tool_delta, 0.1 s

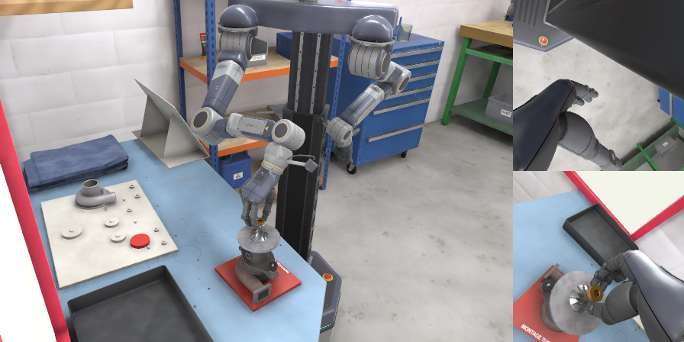R 28 664 882, 1 100 0, -70 1 -71, 19, tips 14 29 125, 23 63 125, 6 63 125, -10 42 57, -22 41 52. L 394 720 1475, 65 14 74, 28 -96 -7, 96, tips 15 12 123, 21 -106 124, 4 -106 125, -13 -107 122, -28 -104 102. Base. Camera 869, 2 50 86, 100 -3 0

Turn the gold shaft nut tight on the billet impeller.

R501501500499499507484t505508497i500497499m500499500r500500501l500500501 L500500500500500500500 B500500500
